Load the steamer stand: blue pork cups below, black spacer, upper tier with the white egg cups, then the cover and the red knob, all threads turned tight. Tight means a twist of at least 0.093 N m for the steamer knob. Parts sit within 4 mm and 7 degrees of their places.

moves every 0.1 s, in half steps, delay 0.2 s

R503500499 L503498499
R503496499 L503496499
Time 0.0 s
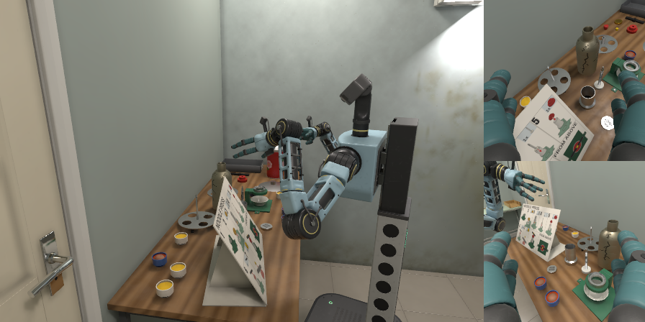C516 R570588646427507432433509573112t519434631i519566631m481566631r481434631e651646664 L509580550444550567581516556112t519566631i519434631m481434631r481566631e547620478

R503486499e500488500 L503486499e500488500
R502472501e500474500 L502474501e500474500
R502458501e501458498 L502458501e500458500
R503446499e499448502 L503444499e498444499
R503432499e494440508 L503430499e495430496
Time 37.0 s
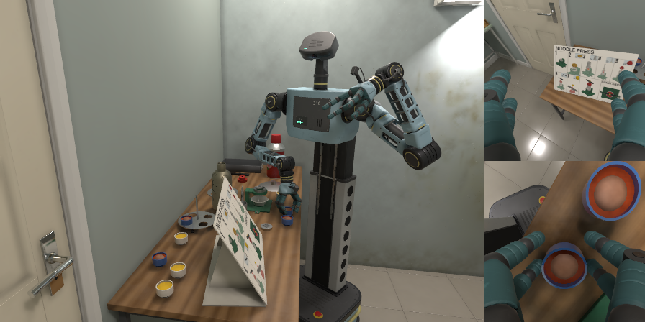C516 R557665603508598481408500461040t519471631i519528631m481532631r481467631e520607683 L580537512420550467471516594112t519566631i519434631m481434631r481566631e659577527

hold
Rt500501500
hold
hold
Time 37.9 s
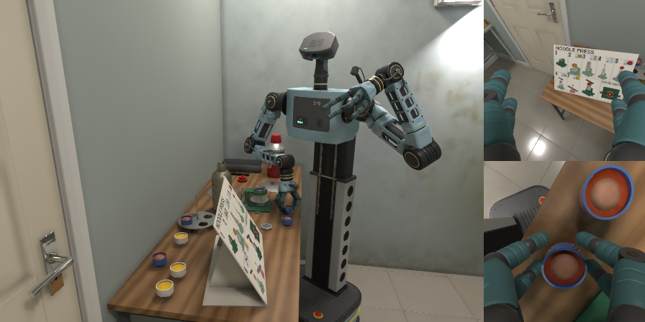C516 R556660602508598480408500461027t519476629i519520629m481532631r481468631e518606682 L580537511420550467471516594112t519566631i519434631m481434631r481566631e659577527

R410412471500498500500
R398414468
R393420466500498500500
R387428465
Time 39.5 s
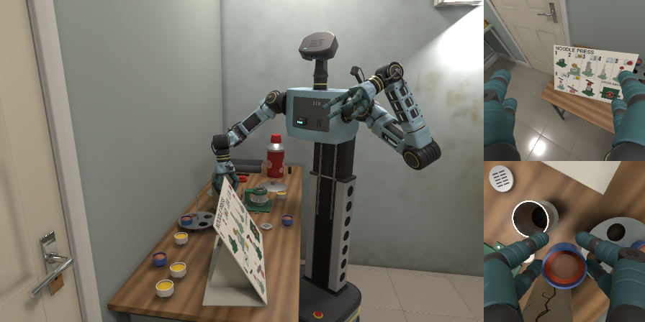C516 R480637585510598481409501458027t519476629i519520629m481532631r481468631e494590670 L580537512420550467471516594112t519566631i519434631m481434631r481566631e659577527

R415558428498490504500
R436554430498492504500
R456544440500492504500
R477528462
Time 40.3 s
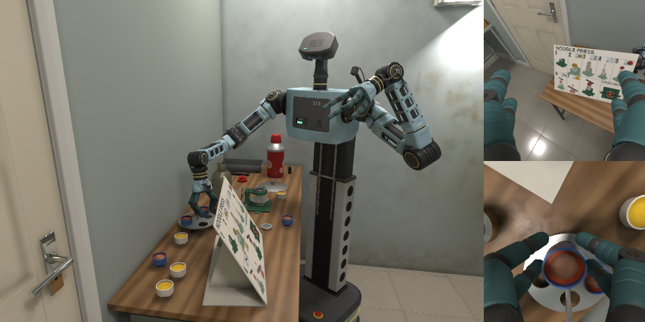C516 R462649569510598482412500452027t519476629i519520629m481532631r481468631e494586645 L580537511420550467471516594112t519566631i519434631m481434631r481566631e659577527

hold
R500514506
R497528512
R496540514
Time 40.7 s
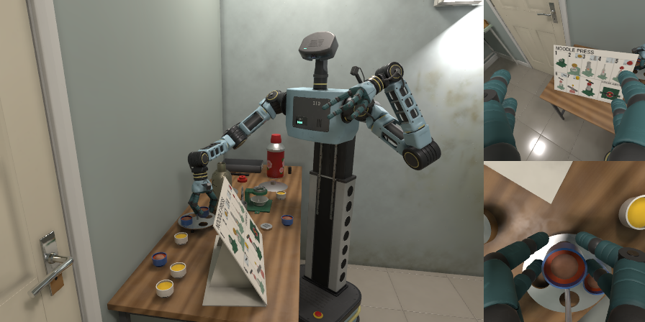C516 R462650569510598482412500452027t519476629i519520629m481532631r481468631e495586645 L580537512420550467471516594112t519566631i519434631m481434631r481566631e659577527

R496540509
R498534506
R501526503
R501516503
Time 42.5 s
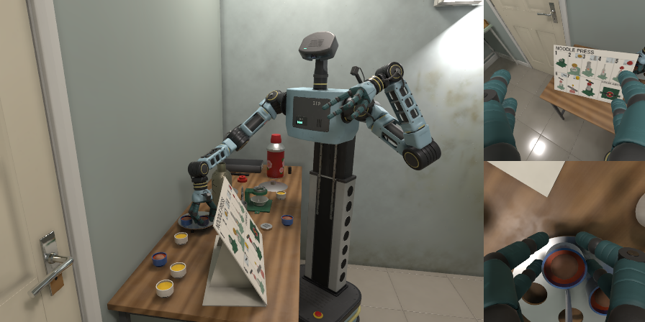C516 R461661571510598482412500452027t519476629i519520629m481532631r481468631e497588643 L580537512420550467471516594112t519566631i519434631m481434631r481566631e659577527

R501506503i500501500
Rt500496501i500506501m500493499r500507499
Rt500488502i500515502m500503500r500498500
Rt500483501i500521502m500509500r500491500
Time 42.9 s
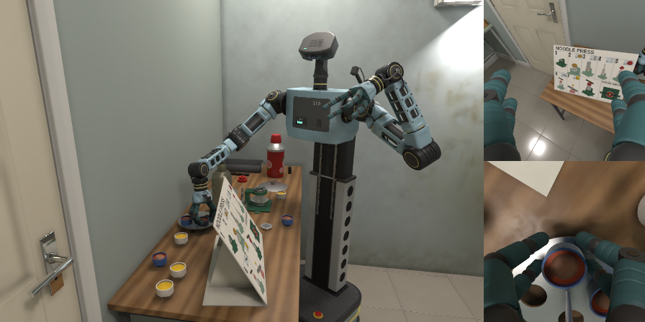C516 R461662571510598482412500452029t519475630i519521629m481532631r481468631e497588642 L580537512420550467471516594112t519566631i519434631m481434631r481566631e659577527

Rm500510500r500490500
Rt500492500r500491500
Ri500505500m500504500r500496500
hold
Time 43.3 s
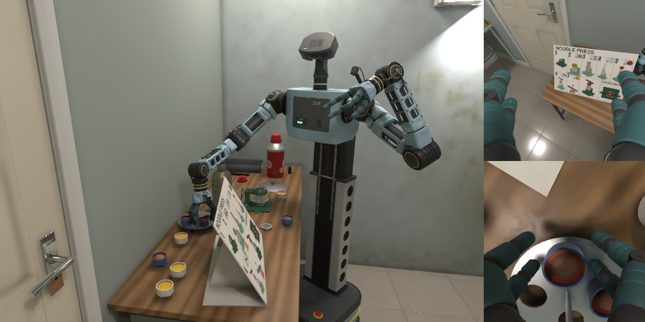C516 R461662571510598482412500452064t519459631i519540631m481541631r481459631e497588642 L580537512420550467471516594112t519566631i519434631m481434631r481566631e659577527

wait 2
R501474503498500499500
R504448506
R516416518493504497500
R534400532486506492500e478508593
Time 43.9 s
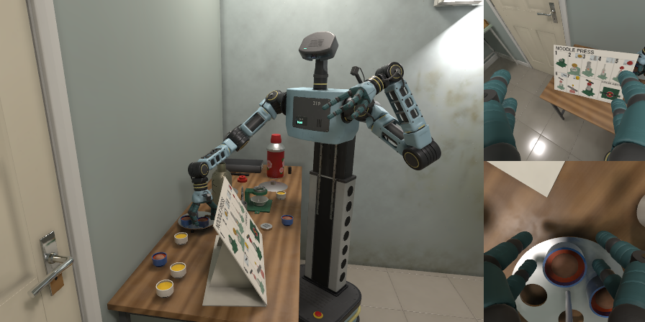C516 R461659571510598481412500452068t519458631i519542631m481542631r481458631e497588644 L580537511420550467471516594112t519566631i519434631m481434631r481566631e659577527

R560402549479510489500e485516624
R580412562472512484500
R601430569468512482500
R614444565468514482500
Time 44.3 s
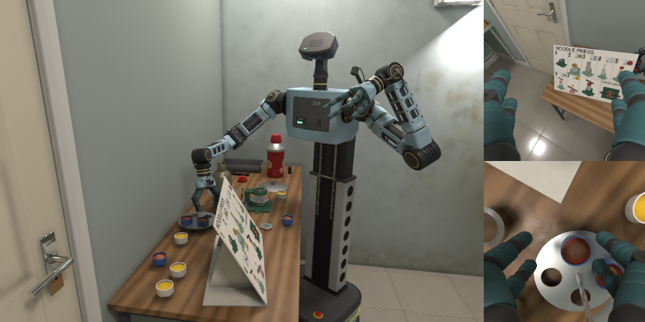C516 R468644576513595471410499456068t519458631i519542631m481542631r481458631e494591662 L580537512420550467471516594112t519566631i519434631m481434631r481566631e659577527

R625458553470512483500
R633470539474512485500
R639482526477512488500
R643492516479512489500
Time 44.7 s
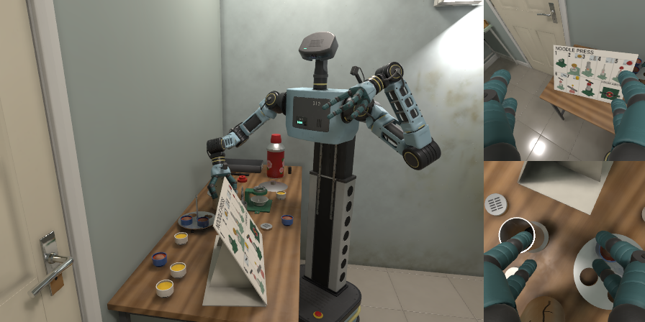C516 R487636585517587455407499463068t519458631i519542631m481542631r481458631e499593683 L580537512420550467471516594112t519566631i519434631m481434631r481566631e659577527

R644500513476512490500
R644508513476512490500
R642516514474514489500
R640524513472514490500
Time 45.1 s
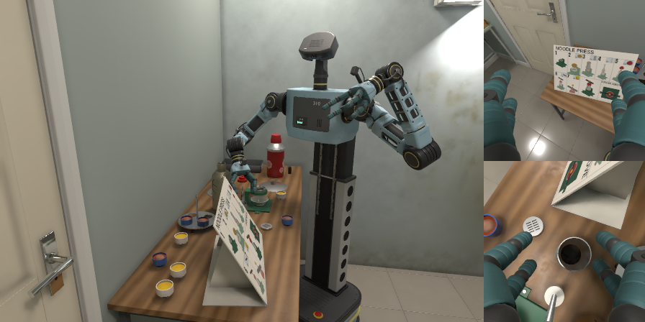C516 R510635586517580443405499470068t519458631i519542631m481542631r481458631e508595694 L580537512420550467471516594112t519566631i519434631m481434631r481566631e659577527

R637534510471516492500
R635544509471516492500
R628554506471518492500
R618562504473518493500
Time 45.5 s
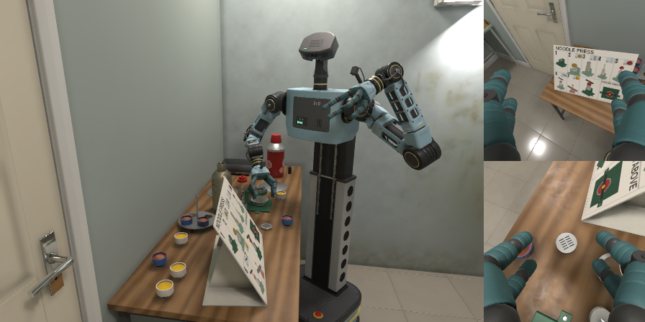C516 R532640587515570430402500479068t519458631i519542631m481542631r481458631e523599702 L580537512420550467471516594112t519566631i519434631m481434631r481566631e659577527

R597560502476516496500
R575552501481512499500
R548534500
hold
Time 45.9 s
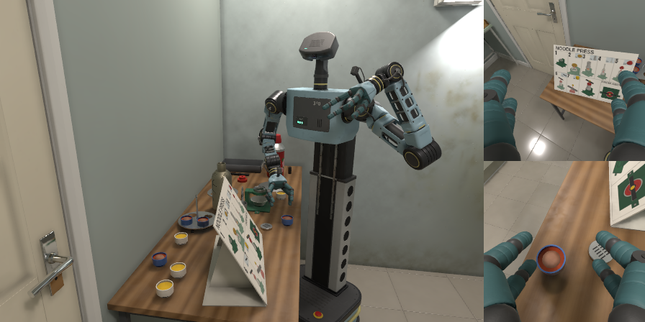C516 R548649587510559420401500488068t519458631i519542631m481542631r481458631e542601706 L580537512420550467471516594112t519566631i519434631m481434631r481566631e659577527

hold
R501502503
hold
hold
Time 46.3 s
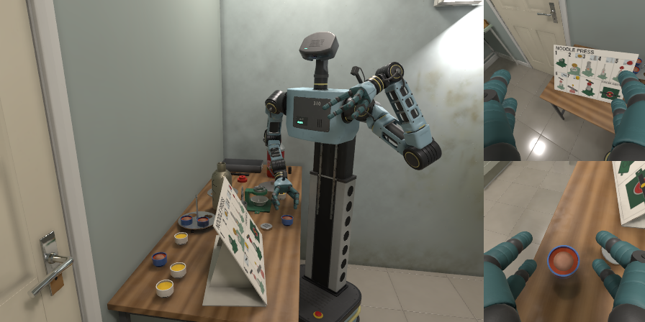C516 R551651587509557418401500489068t519458631i519542631m481542631r481458631e546601706 L580537512420550467471516594112t519566631i519434631m481434631r481566631e659577527

R502514490
R505528478
R505542472501500498500
R505550474
R502548484
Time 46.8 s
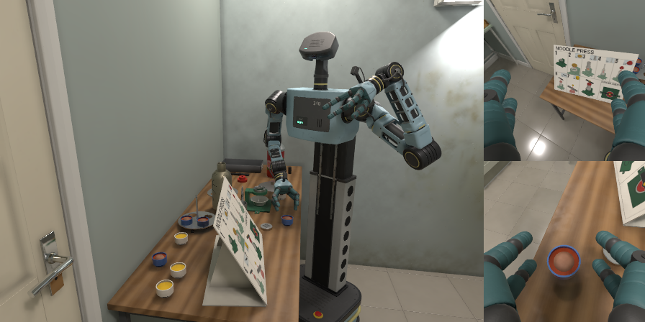C516 R552654585509557418401500489068t519458631i519542631m481542631r481458631e547603703 L580537512420550467471516594112t519566631i519434631m481434631r481566631e659577527

R500540494t500506500i500494500m500494500r500506500
R500526500t500512500i500488500m500488500r500512500
R501516503t500512500i500488500m500488500r500512500
Rt500511500i500489500m500488500r500512500
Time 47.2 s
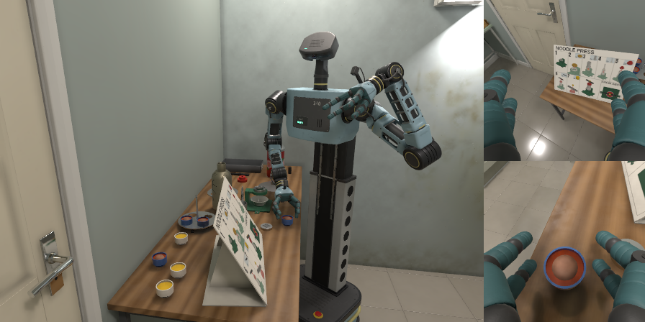C516 R552662582509557419401501489063t519461631i519540631m481540631r481460631e546606699 L580537511420550467471516594112t519566631i519434631m481434631r481566631e659577527

Rt500502499i500495499m500495499r500505499
R499502502t500503499i500493498m500491498r500509498
Rt500504498i500491497m500487497r500513497
Rt500505499i500492498
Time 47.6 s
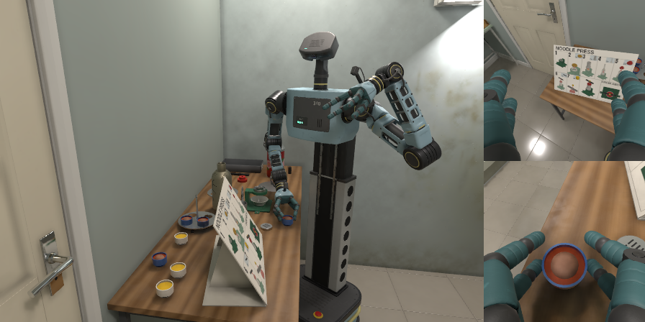C516 R552663582509557419401501489040t519471631i519528631m481533631r481468631e546606699 L580537512420550467471516594112t519566631i519434631m481434631r481566631e659577527

Rm500487498
Rt500501500
Ri500499500
hold
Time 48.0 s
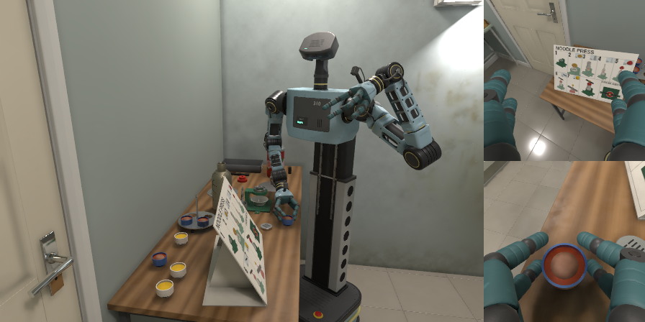C516 R552663582509557419401501489027t519476630i519520629m481532631r481468631e546606699 L580537512420550467471516594112t519566631i519434631m481434631r481566631e659577527

hold
R497482503
R490462502
R469438502
R444426505
R418418505
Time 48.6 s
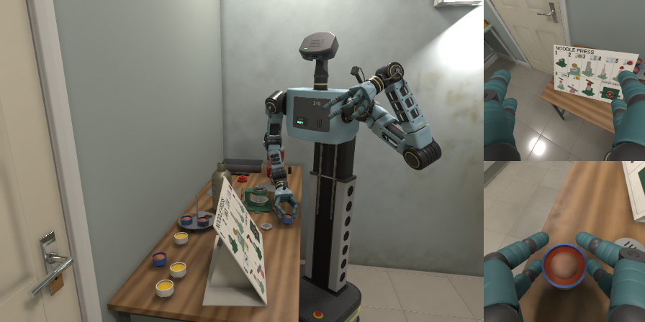C516 R552660582509558419401501489027t519476630i519520629m481532631r481468631e546605700 L580537512420550467471516594112t519566631i519434631m481434631r481566631e659577527

R400414506
R389412506e394466514
R385414506
R384416508
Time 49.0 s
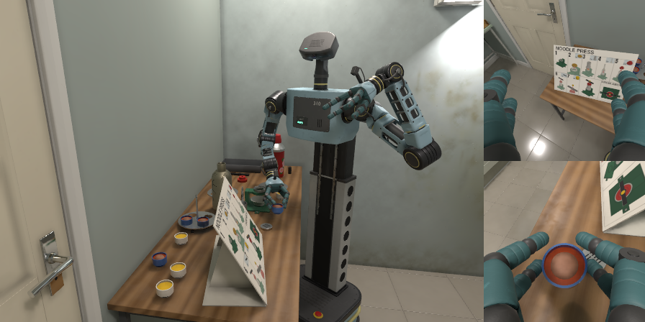C516 R536645583509558419401501489027t519476630i519520629m481532631r481468631e533602703 L580537512420550467471516594112t519566631i519434631m481434631r481566631e659577527

R384420508
R385426506499504502500
R387434500499508502500
R384438493499512502500
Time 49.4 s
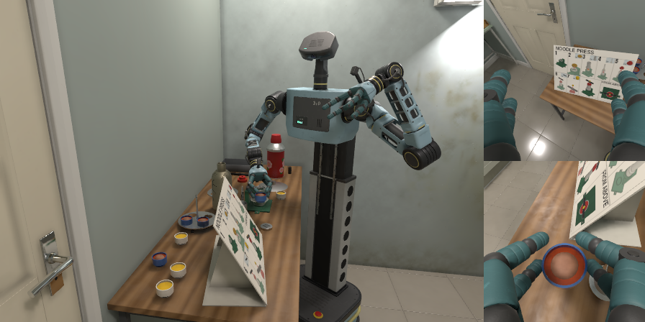C516 R518632584509558419401501489027t519476630i519520629m481532631r481468631e516593705 L580537512420550467471516594112t519566631i519434631m481434631r481566631e659577527

R380440487499512502500
R377438483499512502500
R373436482500512500500
R372440485500510500500
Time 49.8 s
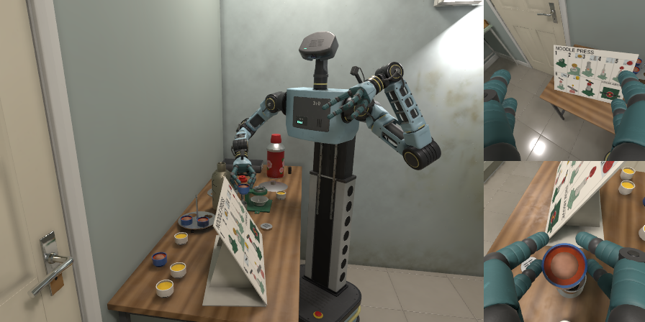C516 R498623582504558418400500495027t519476630i519520629m481532631r481468631e507587703 L580537512420550467471516594112t519566631i519434631m481434631r481566631e659577527

R369446491498510499500
R366458500499512502500
R364472510499512502500
R367496527499514502500
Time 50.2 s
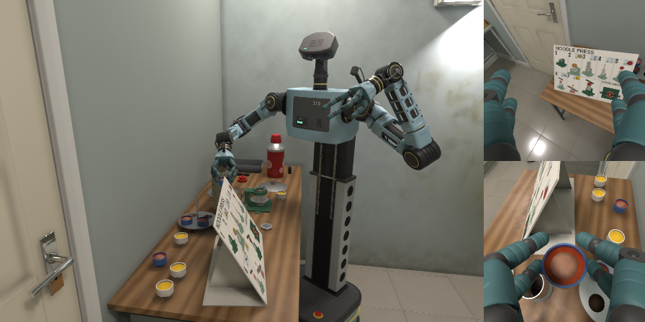C516 R477614580500558418400501501027t519476630i519520629m481532631r481468631e500584698 L580537512420550467471516594112t519566631i519434631m481434631r481566631e659577527

R375522541499514502500
R394554557499516502500
R411576567499516502500
R436596575500514500500
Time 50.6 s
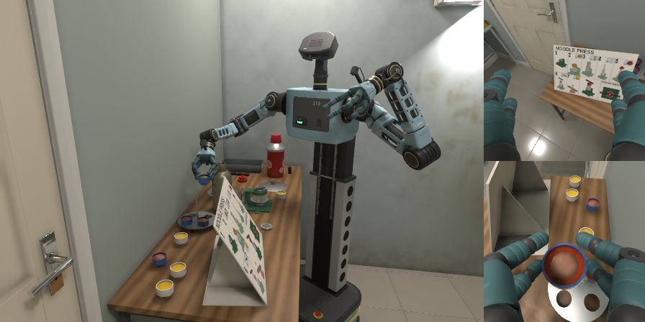C516 R456616585494557418400500508027t519476630i519520629m481532631r481468631e498583697 L580537512420550467471516594112t519566631i519434631m481434631r481566631e659577527

R454608578500512500500
R471612579502512501500
R484610576502510501500
R492596566502510501500
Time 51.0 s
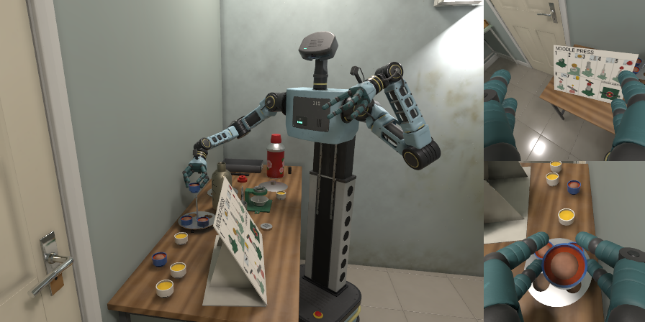C516 R447632597488557419401501515027t519476630i519520629m481532631r481468631e502587699 L580537512420550467471516594112t519566631i519434631m481434631r481566631e659577527

R499580554
R501550535
R501526518
hold
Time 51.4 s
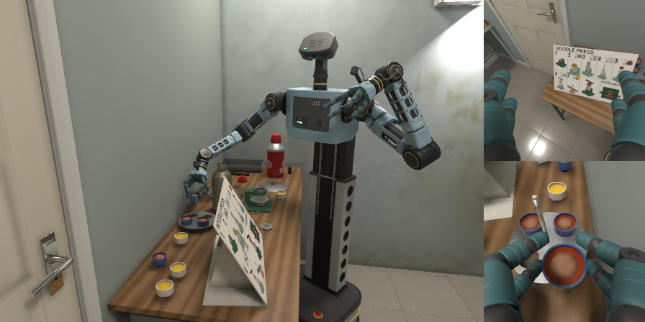C516 R446646606485557419402500519027t519476630i519520629m481532631r481468631e508591700 L580537512420550467471516594112t519566631i519434631m481434631r481566631e659577527

hold
hold
hold
hold
hold
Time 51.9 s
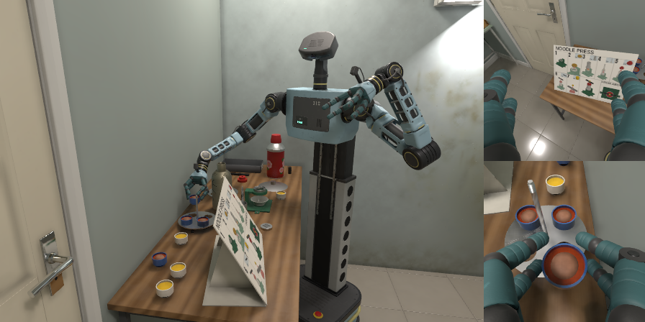C516 R446647607485558420402500519027t519476630i519520629m481532631r481468631e508591700 L580537512420550467471516594112t519566631i519434631m481434631r481566631e659577527

R502496501
hold
hold
R502498501
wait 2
R499504482
R496510464
R493518445
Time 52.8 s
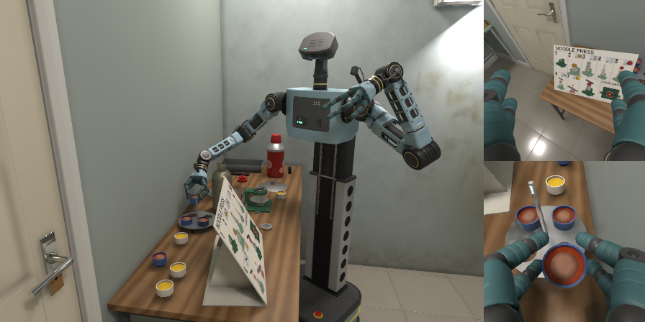C516 R446647607485558420402500519027t519476630i519520629m481532631r481468631e508591699 L580537512420550467471516594112t519566631i519434631m481434631r481566631e659577527

R492524440
R494528452
R499532467
R500532485
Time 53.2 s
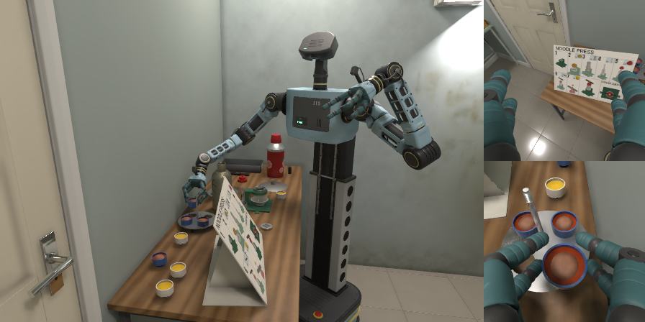C516 R444650598485557420402500519027t519476630i519520629m481532631r481468631e506595691 L580537512420550467471516594112t519566631i519434631m481434631r481566631e659577527

R502530494
R500520500
hold
hold
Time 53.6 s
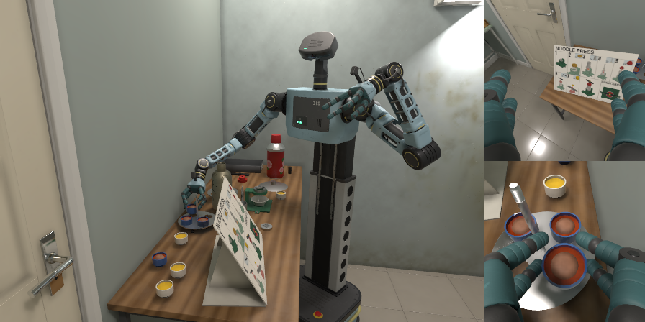C516 R444655595485557420402500519027t519476630i519520629m481532631r481468631e507598687 L580537512420550467471516594112t519566631i519434631m481434631r481566631e659577527

R502500501
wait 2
R501502503
R501506503
R501510503
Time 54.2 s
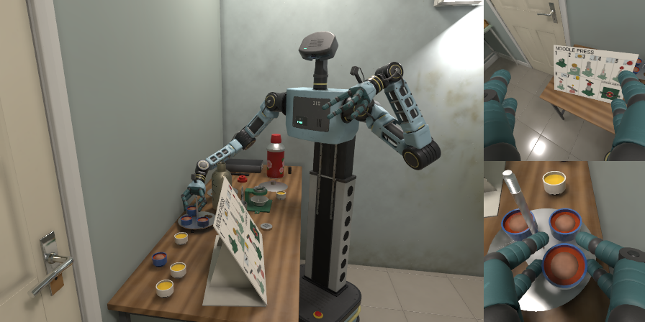C516 R444656595485558420402500519027t519476630i519520629m481532631r481468631e507598686 L580537512420550467471516594112t519566631i519434631m481434631r481566631e659577527

R501510503
R501508503
hold
hold
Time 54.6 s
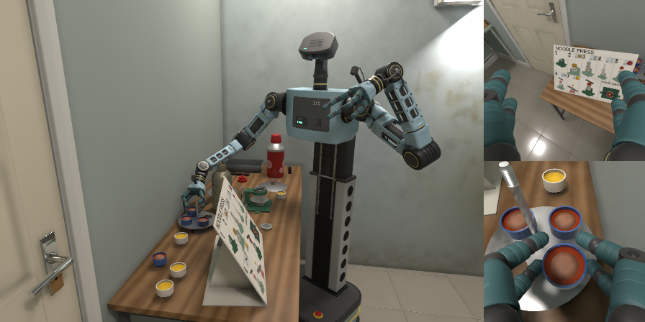C516 R444658595485558420402500519027t519476630i519520629m481532631r481468631e507599685 L580537512420550467471516594112t519566631i519434631m481434631r481566631e659577527

hold
R502502501
R502504501
R502506501
R502506501
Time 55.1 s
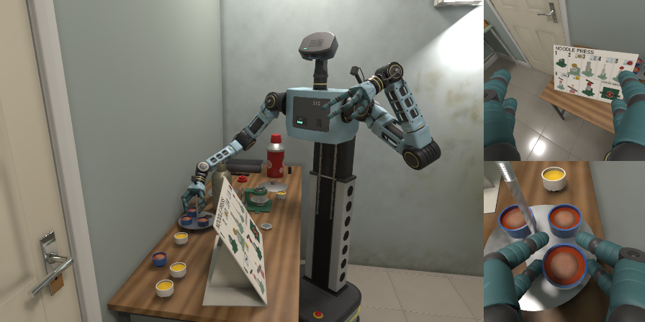C516 R444659595485558420402500519027t519476630i519520629m481532631r481468631e507599685 L580537512420550467471516594112t519566631i519434631m481434631r481566631e659577527

Rt500496501i500505501m500492499r500507499
Rt500488501i500515502m500502500r500497500
Rt500483501i500521502m500509500r500491500
Rt500486501i500518501m500510500r500490500
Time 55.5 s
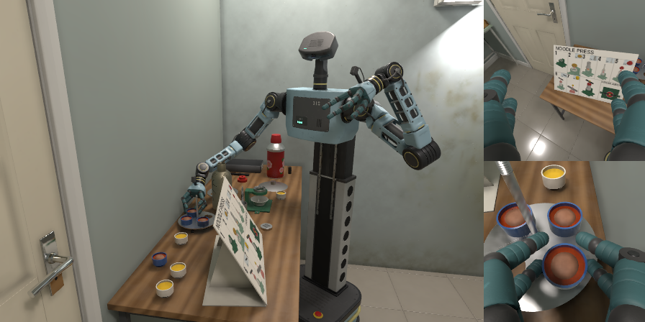C516 R444660595485558420402500519031t519474630i519522629m481533631r481468631e508599684 L580537512420550467471516594112t519566631i519434631m481434631r481566631e659577527

hold
Ri500505500m500504500
Rm500501500
hold
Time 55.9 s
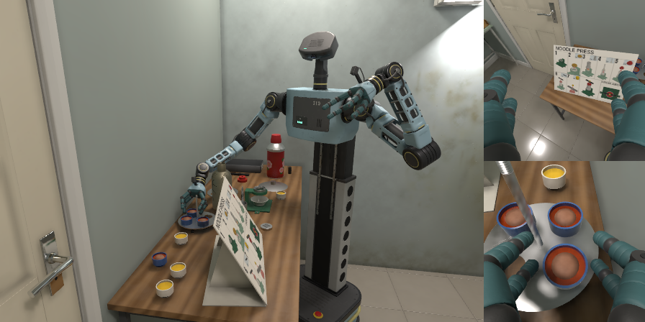C516 R444660595485558420402500519066t519458631i519541631m481542631r481459631e508599684 L580537512420550467471516594112t519566631i519434631m481434631r481566631e659577527

hold
R501472503
R501442503
R504406502500502500500e476456553
R509382499
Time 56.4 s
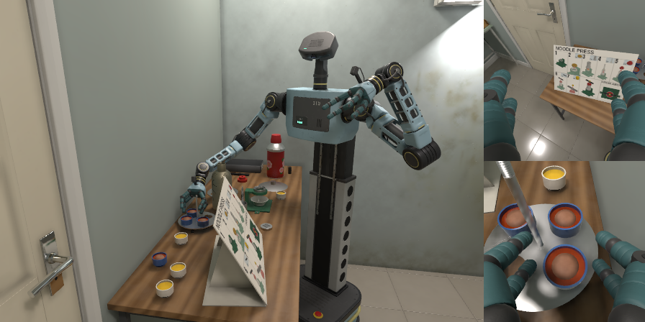C516 R444657595485558420402500519067t519458631i519542631m481542631r481458631e507598686 L580537512420550467471516594112t519566631i519434631m481434631r481566631e659577527

R518366494502504501500
R528362490504504500500
R546370484507508499500
R561388478510512498500
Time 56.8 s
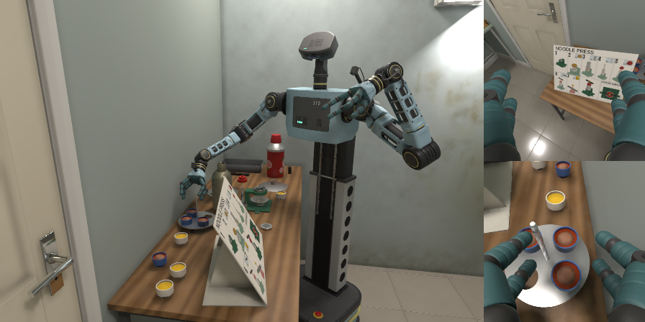C516 R445640595483558421402499521067t519458631i519542631m481542631r481458631e503591694 L580537512420550467471516594112t519566631i519434631m481434631r481566631e659577527

R577426472513516495500
R581462467514518493500
R563498468514520493500
R537518474513518495500
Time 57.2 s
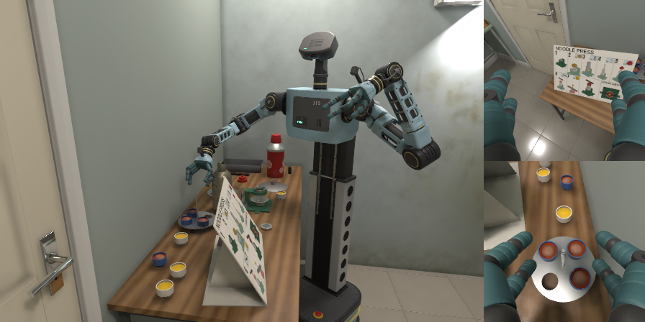C516 R456623591478565427404500528067t519458631i519542631m481542631r481458631e500582700 L580537512420550467471516594112t519566631i519434631m481434631r481566631e659577527

R502528484510514498500
R476530494507508499500
R456526501505508498500
R453518504506508496500
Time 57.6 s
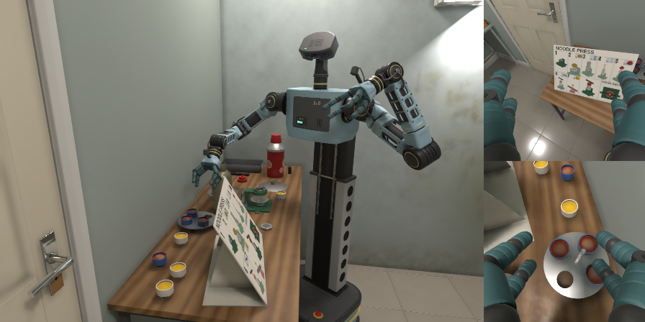C516 R459627587474570433407500536067t519458631i519542631m481542631r481458631e501587696 L580537512420550467471516594112t519566631i519434631m481434631r481566631e659577527

R464510504505506498500
hold
hold
hold
